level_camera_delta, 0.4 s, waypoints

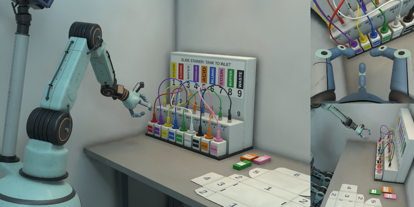R -39 428 1867, 69 54 47, 0 65 -76, 40, tips 0 -28 133, 24 14 132, -24 14 133. Base. Camera 610, 0 21 98, 100 0 0

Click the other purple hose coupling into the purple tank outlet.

R494497475500500500499t500500500i500499500m500501500 B500500500
